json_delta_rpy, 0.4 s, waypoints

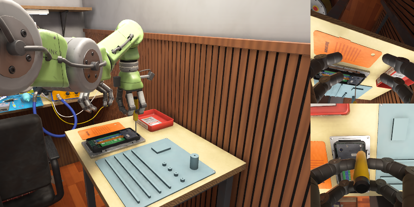R 511 113 929, 0 1 -100, -13 -99 0, 11, tips 19 -14 130, 18 13 131, -18 6 130, -18 -6 130. L 506 323 895, 9 -42 -90, 98 22 0, 60, tips 18 38 138, 18 -38 139, -18 -39 139, -18 38 139. Base. Camera 116 -478 1218, 61 72 -34, 76 -65 0

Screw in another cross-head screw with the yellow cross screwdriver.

{"right": {"position": {"x": 6.3, "y": -12.1, "z": -0.1}, "rotation": {"roll": -0.3, "pitch": -0.2, "yaw": 41.3}, "grip": 0.00, "thumb": {"thumb_x": 0.0, "thumb_y": 8.4, "thumb_z": -5.1}, "index": {"index_x": 1.0, "index_y": -13.9, "index_z": -7.8}, "middle": {"middle_x": 0.0, "middle_y": -11.3, "middle_z": -7.5}, "ring": {"ring_x": 0.0, "ring_y": 11.3, "ring_z": -7.4}}, "left": {"rotation": {"roll": 0.1, "pitch": -0.1, "yaw": 0.1}, "thumb": {"thumb_x": 0.0, "thumb_y": -0.1, "thumb_z": 0.0}, "index": {"index_x": 0.0, "index_y": -0.5, "index_z": -0.4}, "middle": {"middle_x": 0.0, "middle_y": -0.1, "middle_z": 0.1}, "ring": {"ring_x": 0.0, "ring_y": 0.4, "ring_z": 0.3}}, "base": {"forward": 0.7, "left": 0.0, "turn_left": 0.0}}
